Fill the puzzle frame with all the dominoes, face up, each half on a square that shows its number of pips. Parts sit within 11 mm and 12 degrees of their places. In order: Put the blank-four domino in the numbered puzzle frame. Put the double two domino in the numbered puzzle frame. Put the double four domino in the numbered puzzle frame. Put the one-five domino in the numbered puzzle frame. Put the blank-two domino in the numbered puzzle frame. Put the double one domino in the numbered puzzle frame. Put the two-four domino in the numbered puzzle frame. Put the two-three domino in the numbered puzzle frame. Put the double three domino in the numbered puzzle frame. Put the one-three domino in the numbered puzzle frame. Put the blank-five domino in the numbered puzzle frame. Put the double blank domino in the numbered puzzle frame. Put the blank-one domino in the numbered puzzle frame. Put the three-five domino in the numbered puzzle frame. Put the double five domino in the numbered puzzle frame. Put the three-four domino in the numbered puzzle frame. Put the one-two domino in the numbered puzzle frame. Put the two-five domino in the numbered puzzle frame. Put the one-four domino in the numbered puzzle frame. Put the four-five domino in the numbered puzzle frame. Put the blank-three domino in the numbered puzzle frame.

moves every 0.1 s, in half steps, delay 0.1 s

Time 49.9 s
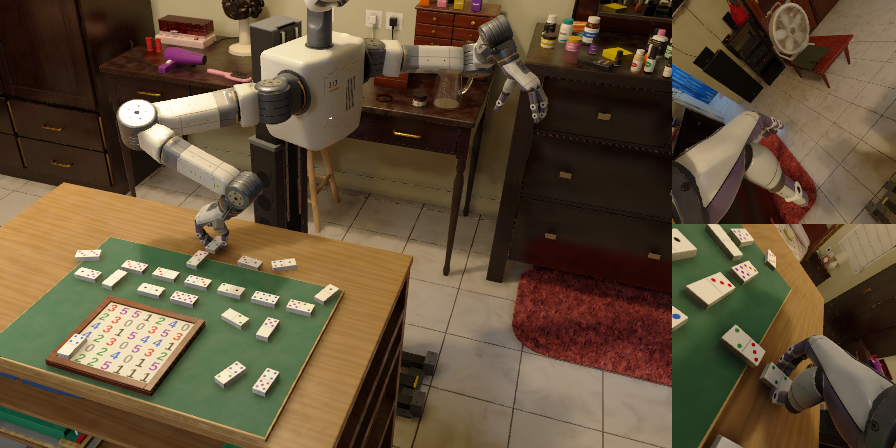C534 R424743595504598519406497535025t516524624i524564625m507563626r490540564l479539557e380671616 L625678658500600500420500560096t515512623i521394624m504394625r487393622l472396602e612671745

R500470500t500513497r500500497l501500497e498480501
Rr500500497l500500498e501492502
Rr500500497l500500498
hold
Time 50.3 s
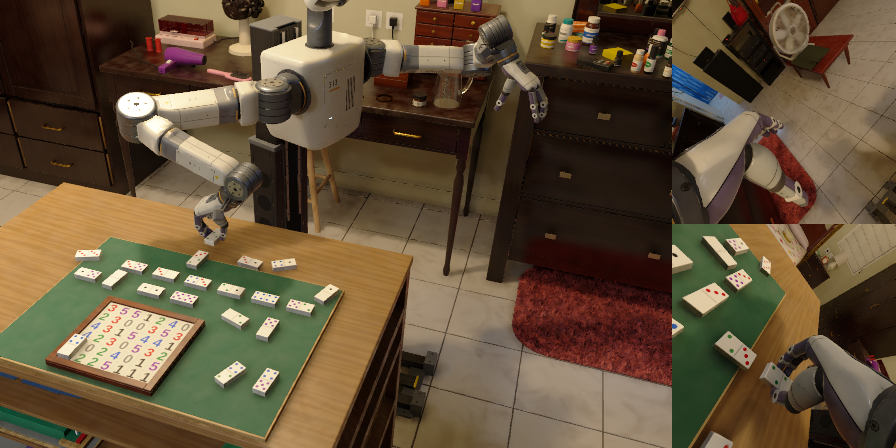C534 R424738595504598519406497535024t515524624i523564625m506563626r490540560l479539554e380667616 L625678658500600500420500560096t515512623i521394624m504394625r487393622l472396602e612671745

R499496498r500501497l500501498
R493478486501494502500e504474494
R484462463502484504500e508450485
R470466426503468505500i500494498r499501499l500501499e520430468
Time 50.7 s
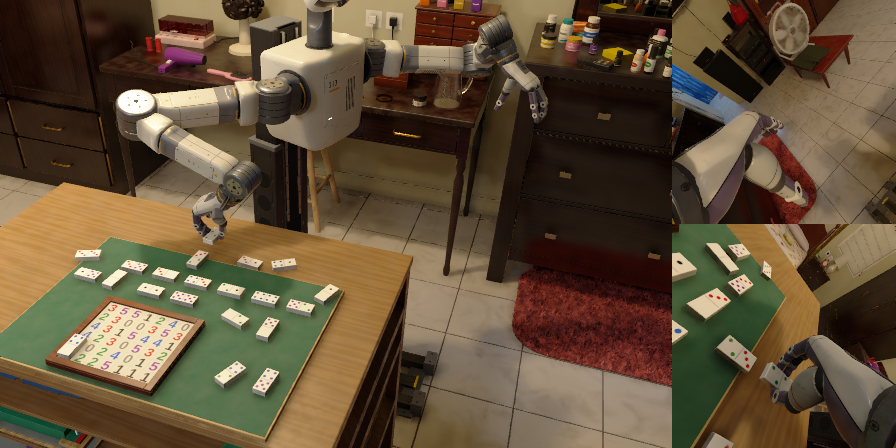C534 R422735593503598519405496532024t515524624i523564625m506563626r491541557l479540552e380665616 L625677658500600500420500560096t515512623i521394624m504394625r487393622l472396602e612671745

R457482394502452508500e527420460
R447494374502444508500e538416455
R445496371502442508500i499495499r500502499e537432462
R446496373500442509500
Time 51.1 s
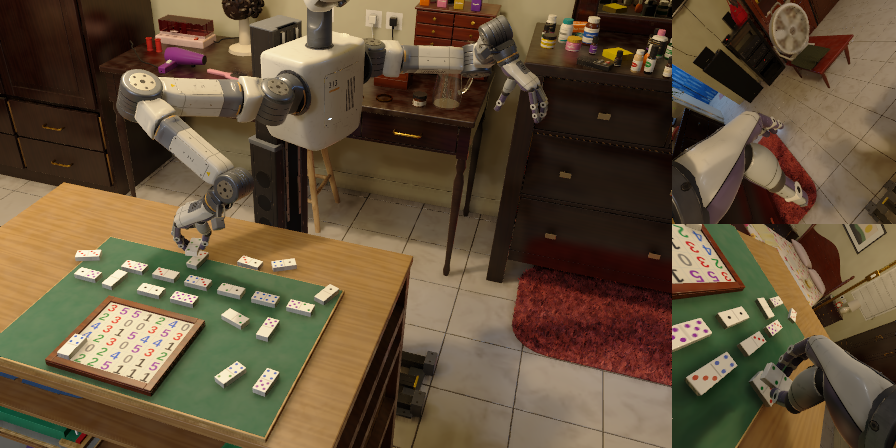C534 R413731571492598520400492499024t515524624i524564625m506563626r490542556l478541551e385649609 L625678658500600500420500560096t515512623i521394624m504394625r487393622l472396602e612672745

R443496372497440508500
R443498372496440506500
R442500373496442506500
R443502374496442506500
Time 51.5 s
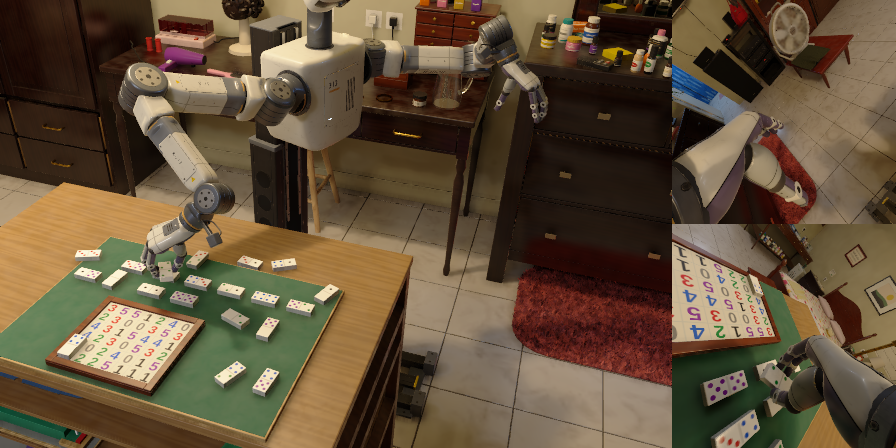C534 R401730545480597514410487459025t515524624i524564625m506563626r490543556l478541551e389644604 L625677658500600500420500560096t515512623i521394624m504394625r487393622l472396602e612672744

R443502374496442504500
R443502374496442504500
R443504374495442503500
R441506375496442502500
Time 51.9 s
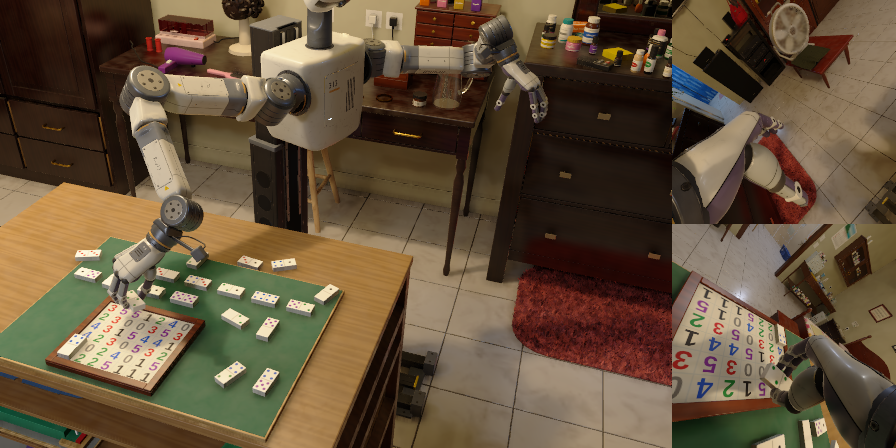C534 R390731518473596504433484427025t515524624i524564625m506563626r490543556l478541551e391645601 L625677658500600500420500560096t515512623i521394624m504394625r487393622l472396602e612672744

R440506378496444502500
R450510393496450502500
R461512417496460502500
R473512444496474500500
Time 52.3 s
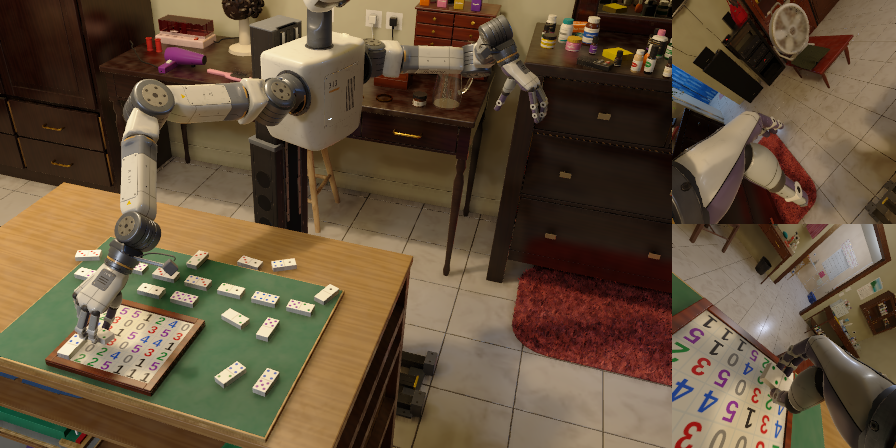C534 R379733495473596493464483408025t515524624i524564625m506563626r490543556l478541551e394650595 L625677658500600500420500560096t515512623i521394624m504394625r487393622l472396602e612672745

R484512468497486499500
R493512486498494501500
R496512496498498501500
R496518497
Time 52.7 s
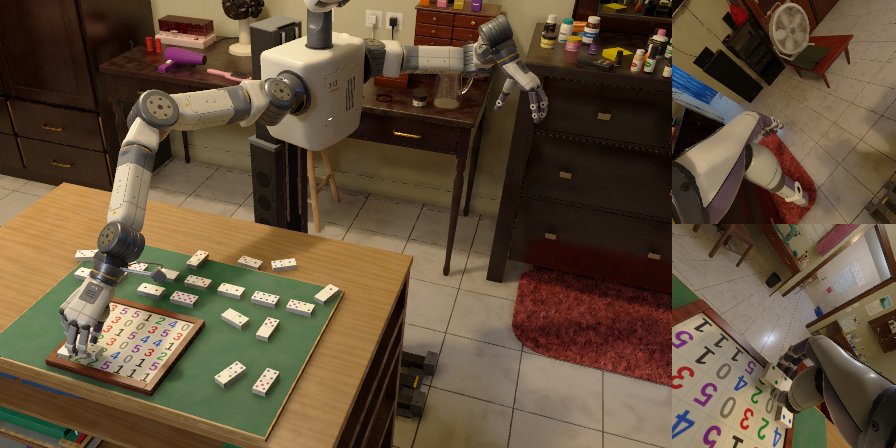C534 R376735489474596490473482405025t515524624i524564625m506563626r490543556l478541551e397654590 L625677658500600500420500560096t515512623i521394624m504394625r487393622l472396602e612672745

R495524498
R495522498
R496512497
hold
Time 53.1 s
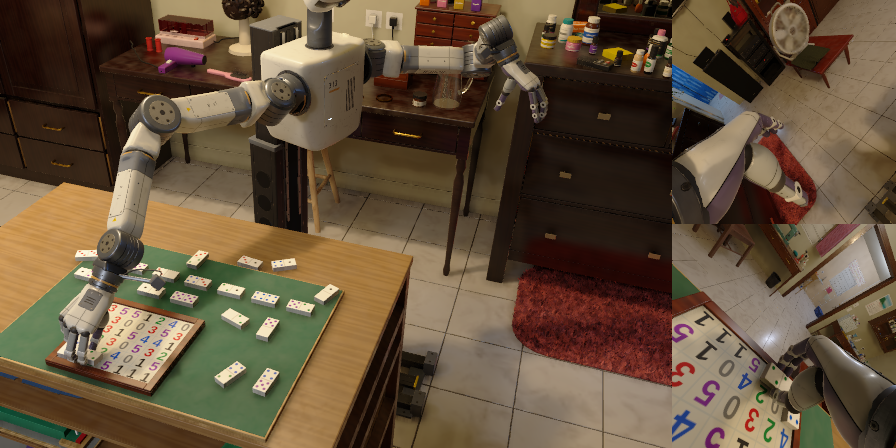C534 R375739488474596489473482405025t515524624i524564625m506563626r490543556l478541551e398656588 L625677658500600500420500560096t515512623i521394624m504394625r487393622l472396602e612672744

hold
hold
Rt500510498i499495499m500494498
Rt500503500i500498500m500498500
Rt500499500i500501500m500501500
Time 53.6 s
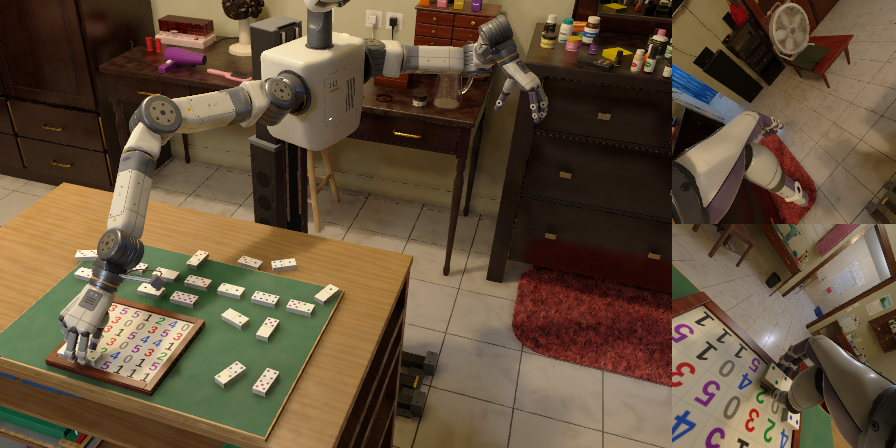C534 R375739488474596489473482405025t515524624i524564626m506563626r490543556l478541551e398656588 L626677658500600500420500560096t515512623i521394624m504394625r487393622l472396602e612672745

R497500499t500497500i500503500m500503500
R498488501t500495500i500505500m500505499
R501474502500498500500t500490500i500511500m500513499r500498504l500500503
R512464507500486500500t500494500i500509499m500510499r500499503l500499503
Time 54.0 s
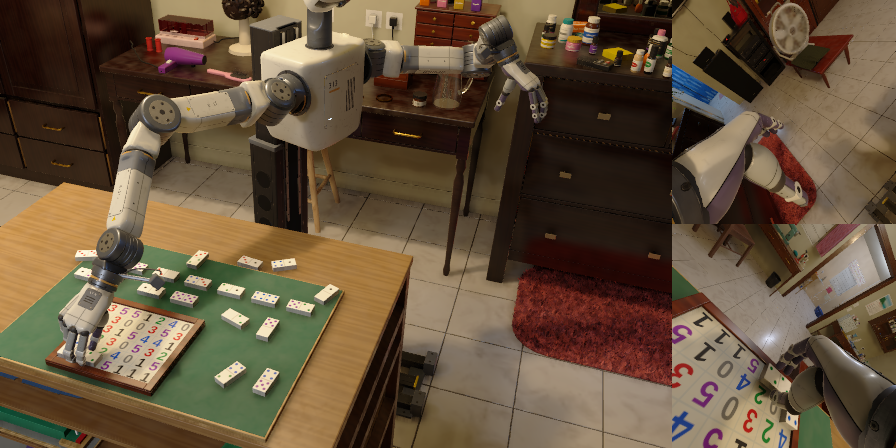C534 R375737488474596489473482405033t515520624i524569626m506568626r490543556l478541551e398656588 L625677658500600500420500560096t515512623i521394624m504394625r487393622l472396602e612672745

R523466515499476498500t500499500i500505500m500505500r500498506l501498506e476478532
R529476522499468498500i500501500r500499504
R533490522500466500500r500500504l500500503
R533496522498464501500r500500502l500500502
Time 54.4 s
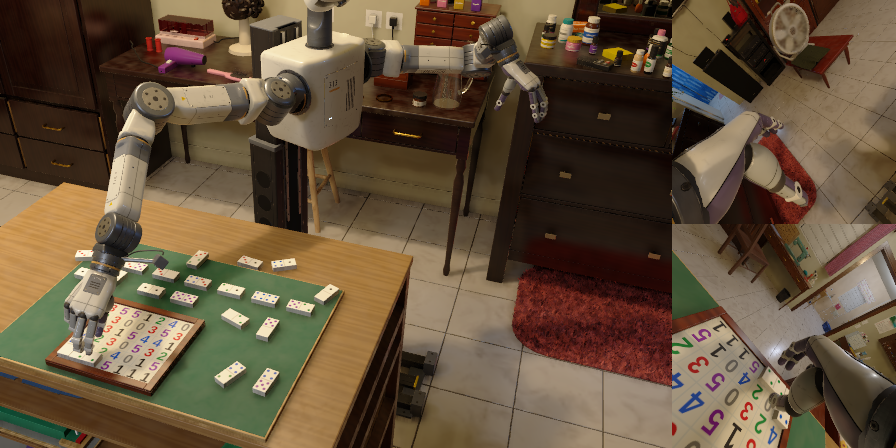C534 R380732491477596484490482402044t515517624i524576626m506576626r490541562l479539557e394651594 L625677658500600500420500561096t515512623i521394624m504394625r487393622l472396602e612671745

R535498521498464501500r500500502l500500502
R533496522498466501500e492482520
R534496523498466501500r500500502
R537494526499460503500r500499501
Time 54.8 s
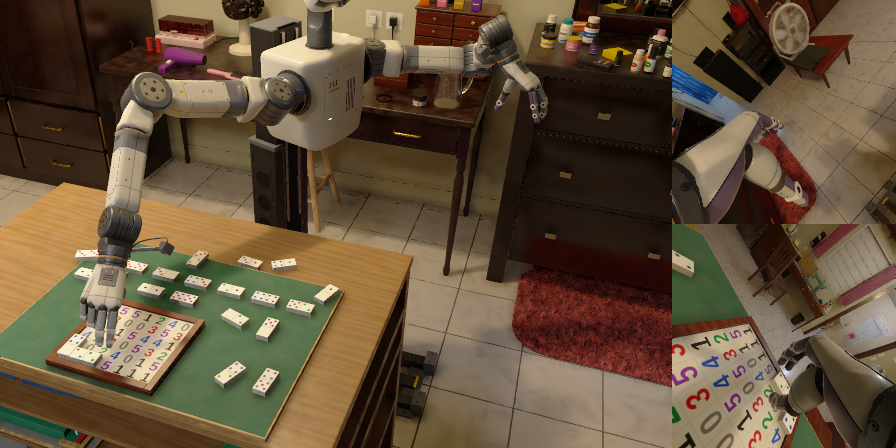C534 R387731495480595478515480403043t515517624i524576626m506576626r490541565l478539559e392647598 L626678658500600500420500560096t515512623i521394624m504394625r487393622l472396602e612672745

R543496528500454504500r500499501e451560560
R548498530500452504500e460566551
R548496530498450505500e471556545
R561494537498438510500e476564541
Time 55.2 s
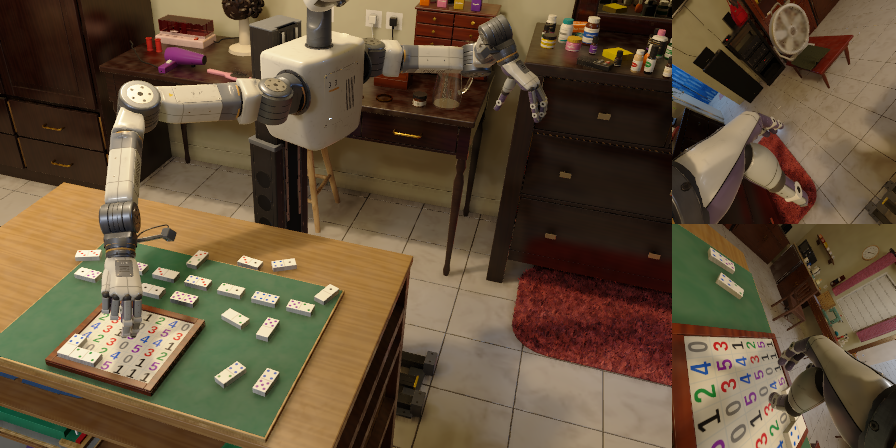C534 R395730501485595471545481413043t515517624i524576626m506576626r490540566l479539559e384656609 L625677658500600500420500561096t515512623i521394624m504394625r487393622l472396602e612671745

R580492550501416515500e484572530 Le500500500
R596494560504400518500
R602496561508394521500
R603498559514394520500
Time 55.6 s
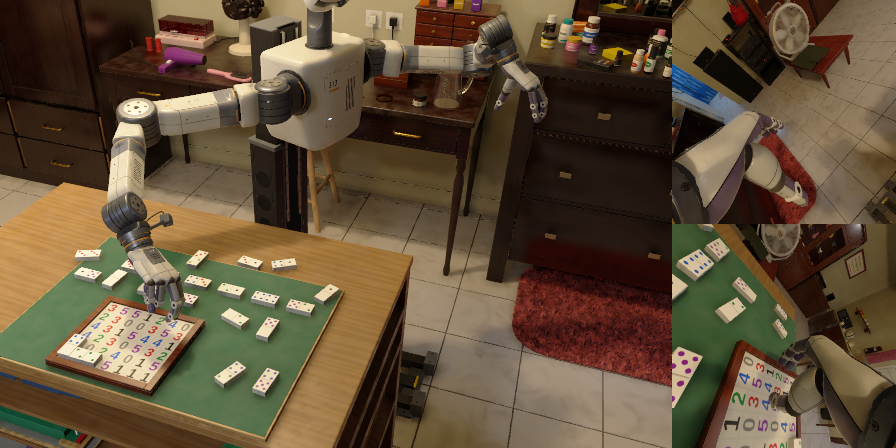C534 R413728511494594466588488454043t515517624i524576626m506576626r490540566l479539559e380670615 L625677658500600500420500560096t515512623i521394624m504394625r487393622l472396602e612672745

R602502557519394520500
R602504557524394517500
R603508556529392517500
R603510556529394517500
